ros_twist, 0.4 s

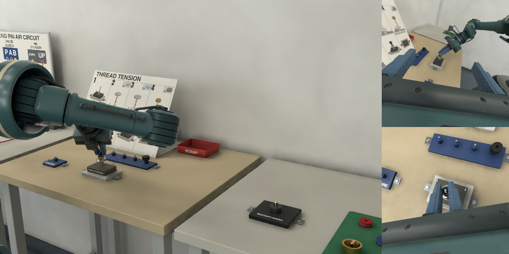R 436 -164 83, 61 17 -77, 28 -96 1, 12. L 456 165 242, -3 -100 -7, -100 2 6, 110. Base. Camera -757 -913 574, 90 33 -29, 34 -94 -1

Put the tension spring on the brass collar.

right_twist: {linear: {x: 0.000, y: 0.000, z: 0.000}, angular: {x: 0.00, y: 0.00, z: 0.00}}
right_gripper: {position: 0.025}
left_twist: {linear: {x: 0.000, y: 0.000, z: 0.000}, angular: {x: 0.00, y: 0.00, z: 0.00}}
left_gripper: {position: 0.110}
cmd_vel: {linear: {x: 0.000, y: 0.000}, angular: {z: 0.000}}
